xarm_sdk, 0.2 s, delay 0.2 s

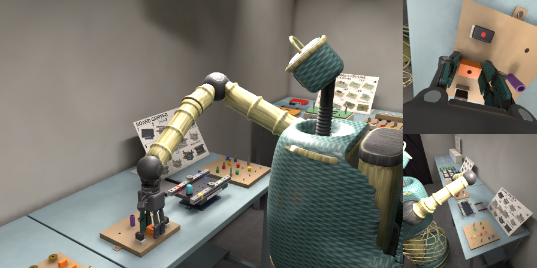R 537 250 24, 0 0 -100, 100 -4 0, 50. Base. Camera -265 1153 783, 52 -79 -32, -83 -55 0
arm.set_servo_cartesian([537.1, 250.0, 24.4, -180.0, 0.1, 87.9])
arm.set_gripper_position(382)
base.move(0.0, 0.0, 0.0)

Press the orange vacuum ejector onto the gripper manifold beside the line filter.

arm.set_servo_cartesian([536.8, 249.5, 25.0, -180.0, 0.1, 87.9])
arm.set_gripper_position(79)
base.move(-0.1, 0.1, 0.0)
